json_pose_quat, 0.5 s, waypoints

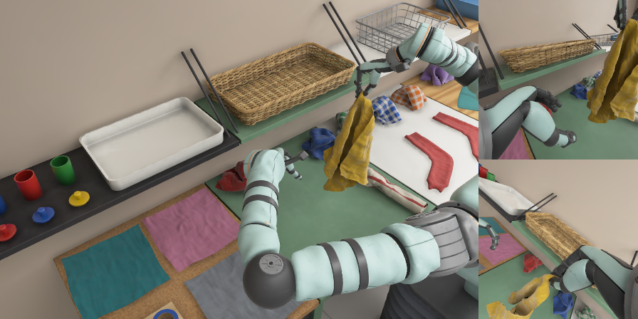R 472 -20 434, 4 27 -96, 98 17 9, 0, tips 11 32 105, 16 41 105, 3 37 104. L 470 203 298, -17 -61 -78, -95 32 -4, 49, tips 13 -9 104, 18 -70 105, 3 -71 105. Base. Camera -129 776 1028, 63 -43 -65, -58 -81 -4
{"right": {"position": [0.472, -0.020, 0.434], "rotation": [0.073, -0.634, -0.761, -0.118], "gripper": 0.000, "thumb": [0.011, 0.032, 0.105], "index": [0.016, 0.041, 0.105], "middle": [0.003, 0.037, 0.104]}, "left": {"position": [0.470, 0.203, 0.298], "rotation": [0.258, 0.545, -0.769, 0.212], "gripper": 0.049, "thumb": [0.013, -0.009, 0.104], "index": [0.018, -0.070, 0.105], "middle": [0.003, -0.071, 0.105]}, "base": [0.000, 0.000, 0.000]}

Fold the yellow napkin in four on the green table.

{"right": {"position": [0.472, -0.019, 0.437], "thumb": [0.014, 0.048, 0.099], "index": [0.016, 0.032, 0.101], "middle": [0.004, 0.034, 0.103]}, "left": {"position": [0.466, 0.229, 0.278], "rotation": [0.364, 0.553, -0.689, 0.296], "gripper": 0.060, "thumb": [0.013, -0.003, 0.104], "index": [0.018, -0.076, 0.105], "middle": [0.004, -0.076, 0.105]}}
